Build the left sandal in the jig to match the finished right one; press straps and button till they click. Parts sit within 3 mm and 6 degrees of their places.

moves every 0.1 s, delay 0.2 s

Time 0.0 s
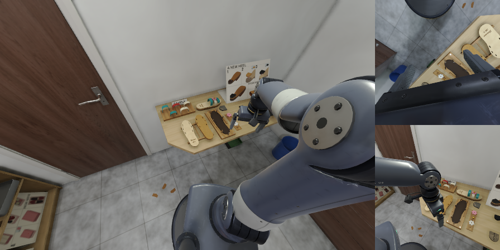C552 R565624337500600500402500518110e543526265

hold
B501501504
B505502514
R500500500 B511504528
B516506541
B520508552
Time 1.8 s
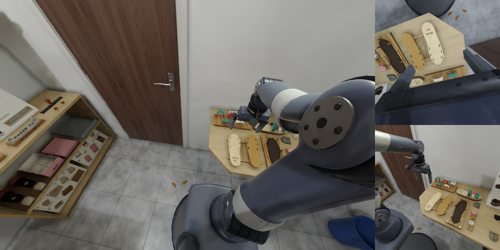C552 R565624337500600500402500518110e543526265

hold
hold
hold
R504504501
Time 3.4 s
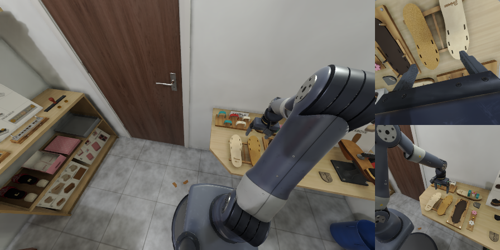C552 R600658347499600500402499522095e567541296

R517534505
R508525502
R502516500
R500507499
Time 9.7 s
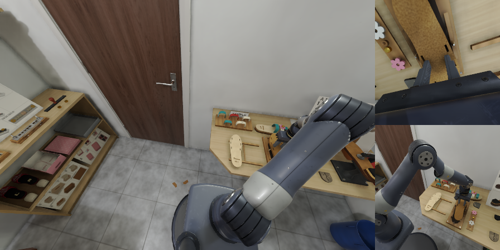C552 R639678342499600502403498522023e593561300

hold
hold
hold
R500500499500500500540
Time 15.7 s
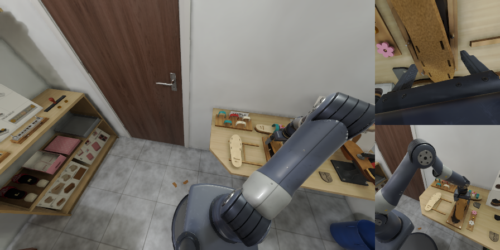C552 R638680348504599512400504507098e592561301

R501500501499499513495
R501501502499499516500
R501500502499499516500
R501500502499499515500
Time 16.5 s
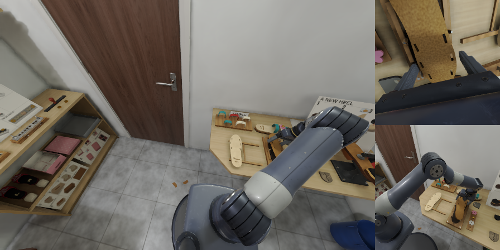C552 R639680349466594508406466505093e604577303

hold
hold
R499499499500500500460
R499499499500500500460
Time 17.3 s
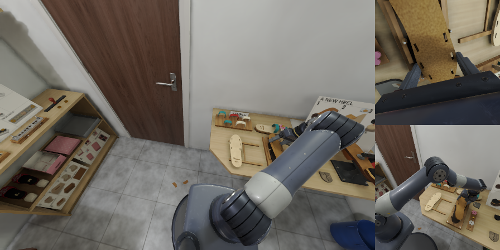C552 R639680350462592508408462506078e605579303

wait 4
R500493500
R500485499500501499500
R500479496499503494500
R499478493498504490500
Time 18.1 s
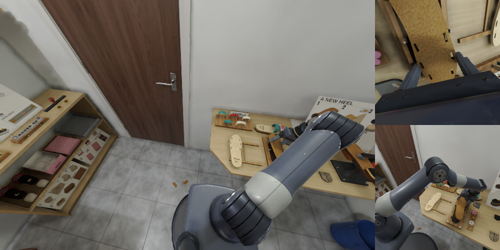C552 R639678350462592508408462506078e604577302

R499484491496506486500
R499493489495507484500
R499499489495507483500
R500501489495507484500
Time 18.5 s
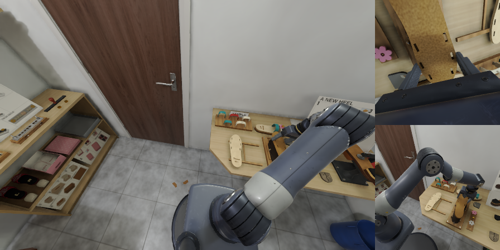C552 R639671347478597506404478514078e596564300

R500504492496504489500
R500506495497502493500
R500504497
hold
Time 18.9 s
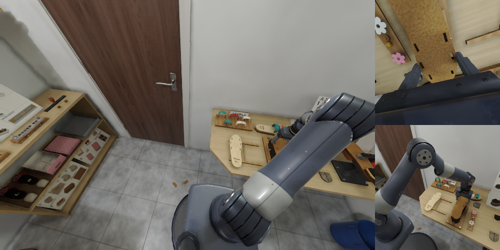C552 R639673343499600501403498523078e591559300

hold
hold
R499505499
R499510499
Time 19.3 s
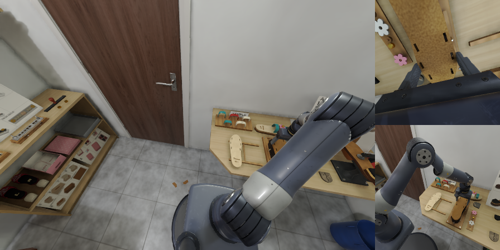C552 R639673343500600500403500523078e591559300

R499512499
R499512499
R499511499
R500509500
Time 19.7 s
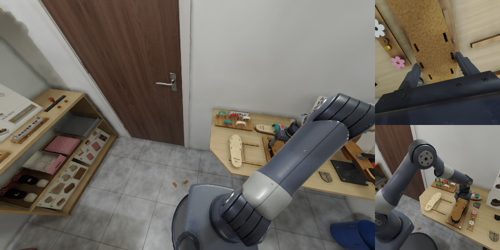C552 R639679343500600500403500523078e593562301

R500508500
R499508499
R499507499
R500506499
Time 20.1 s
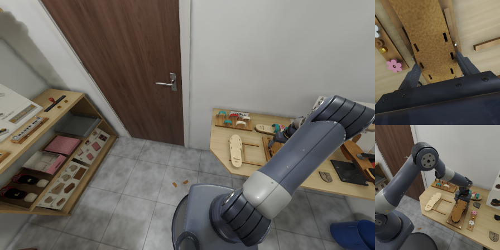C552 R639683343500600500403500523078e594564303

R500503500
hold
hold
hold
R499500499500500500515
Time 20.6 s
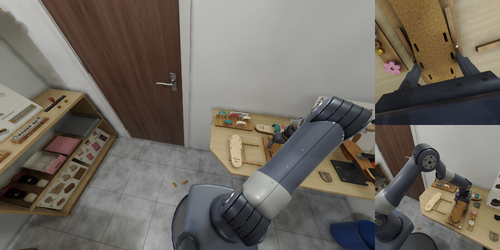C552 R639684343500600500403500523078e595565303

hold
hold
hold
hold
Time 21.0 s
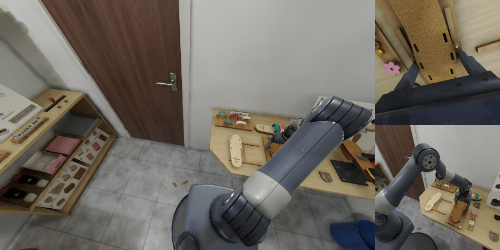C552 R639685343500600500403500523093e595565303

hold
R500494500
R499486500
R498473500
R493464500
R480464502
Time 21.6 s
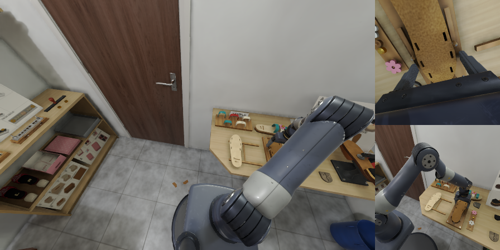C552 R639681343500600500403500523093e592562301

R466469505
R456483506
R450494507
R447499508
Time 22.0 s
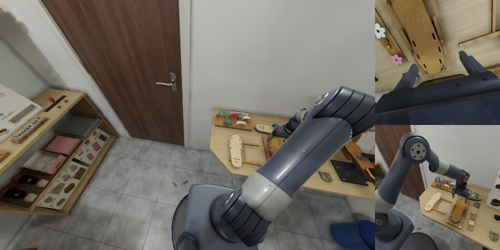C552 R629667345501600500403500523093e582551299

R448499508
R448500507
R449500507
R448500507
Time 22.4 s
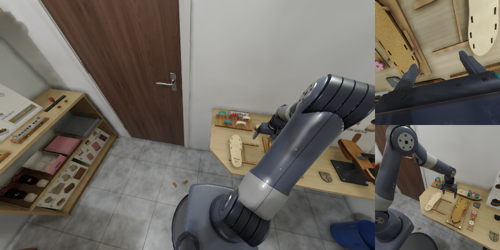C552 R606666348501600500403501523093e571546300

R450502507
R459511506
R471518504
R484519502
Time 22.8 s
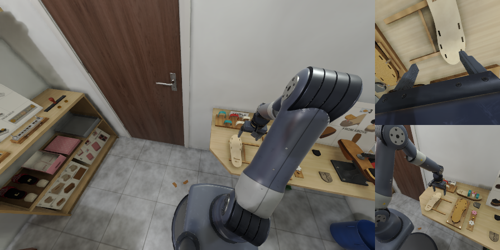C552 R584667352501600500403501523093e561544303

R495514500
R500508499
R501502499500500500500
hold
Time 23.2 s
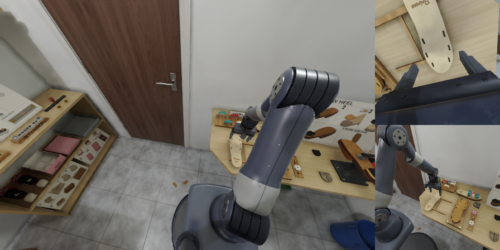C552 R578675353500600500403500523093e560547307

hold
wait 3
R501500499
hold
hold
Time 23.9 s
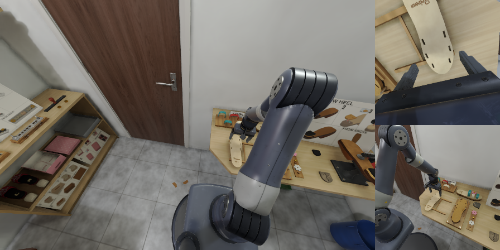C552 R579675353500600500403500523093e560547307

hold
R500505500
R499513500
R498522499
R498527499
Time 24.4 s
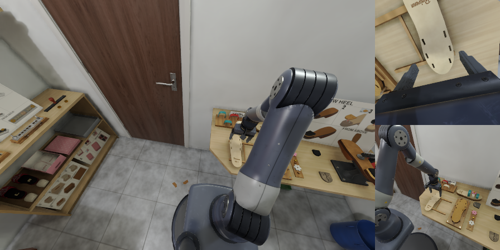C552 R579677353500600500403500523093e561548309

R499523499
R500515499
hold
R500501499
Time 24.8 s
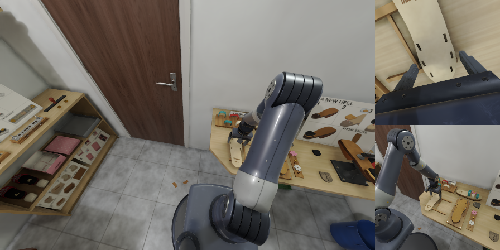C552 R578687353500600500403500523093e563554315

hold
R500500500500500500460
R500500500500500500460
R500499499500500500460
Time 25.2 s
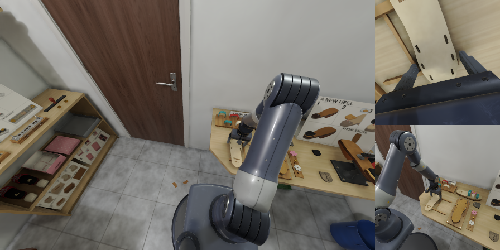C552 R578688353500600500403500523089e563555315

R500499499500500500460
R500499499500500500490
R500499499500500500490
R500499499500500500490
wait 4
R500493500
R501485500
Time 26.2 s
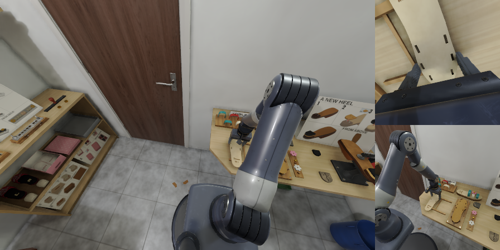C552 R578688352500600500403501523078e563555315

R506473498
R514464496
R529469494
R543480492
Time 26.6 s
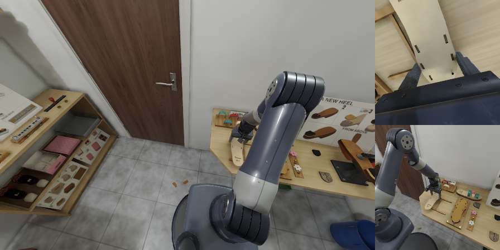C552 R580679352501600500403501523078e562548308

R552491491
R555496490
R554500490
R553500490
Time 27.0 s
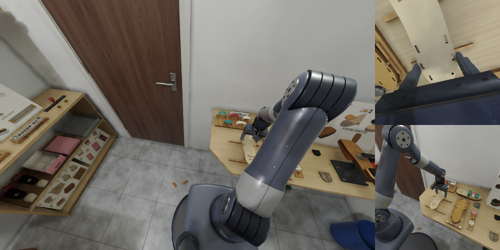C552 R599672349500600500403500523078e572548303

R554499490
R553499490
R549500491
R542502492
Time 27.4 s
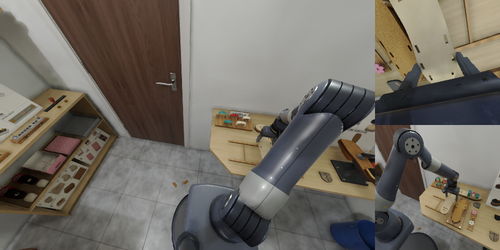C552 R623672345500600500403500523078e584554301

R529504494
R515506497
R505504499
hold
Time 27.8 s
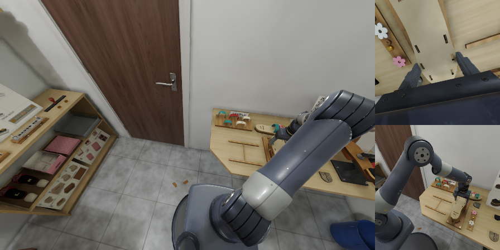C552 R638673342500600500403500523078e591559300

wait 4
R499499499
hold
hold
R499506500
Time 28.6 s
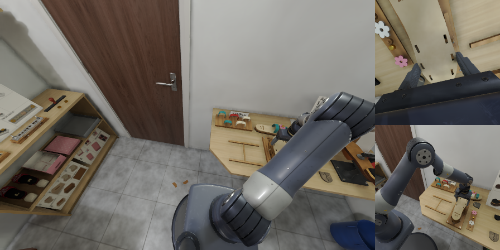C552 R639674342500600500403501523078e591559300

R499512500
R499514500
R499513500
R499511500
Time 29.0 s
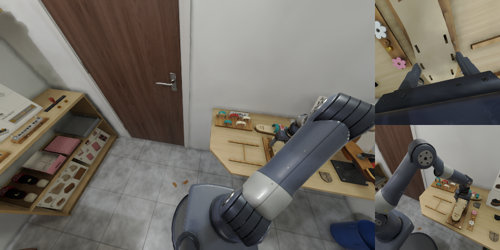C552 R639678342500600500403501523078e593561301

R500508500
R500504499
hold
hold
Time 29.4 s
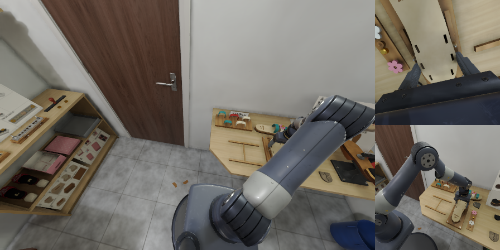C552 R639682342500600500403500523078e594564302

R499501499500500500515
hold
hold
hold
hold
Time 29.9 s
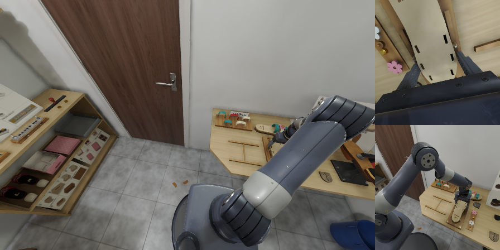C552 R639683342500600500403500523092e594564302

hold
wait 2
R500492500
R499484500
R495472502
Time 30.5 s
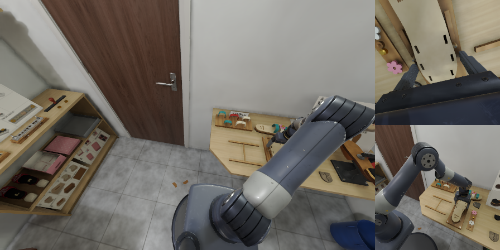C552 R639681342500600500403500523093e593563302

R490464507500500500496
R478468517
R465479526500499500494
R458490531
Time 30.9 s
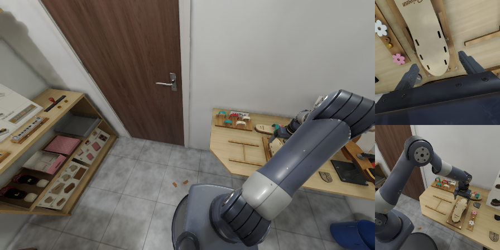C552 R634668346500600500403500523089e587556300

R457497532500499500497
R456500533
R457500533500499500496
R457500533500498501500
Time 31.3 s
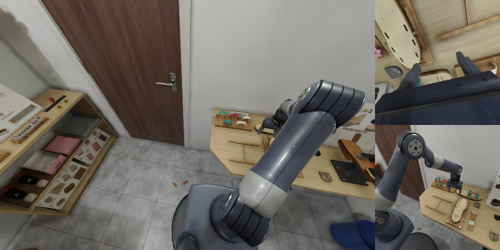C552 R616666360501600500402501522082e577554307

R456500533501498501496
R457499533501499500500
R457499533500499500496
R457500533
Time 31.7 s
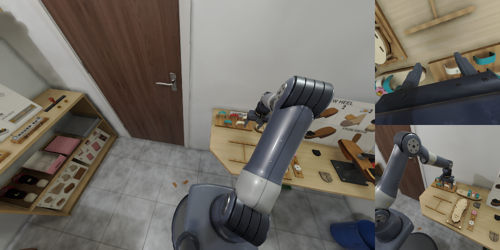C552 R597666375501600500402501520074e568556314

R457500533501499500497
R460501530501499500500
R466504525
R479509515500499501500
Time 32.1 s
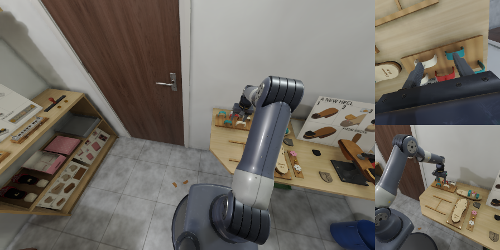C552 R579667389501600500402501518067e558561322

R492510506
R499507500
hold
hold
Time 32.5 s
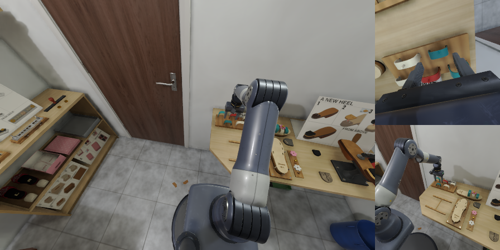C552 R573670394500600499402500518067e556565325

hold
hold
hold
R501499499
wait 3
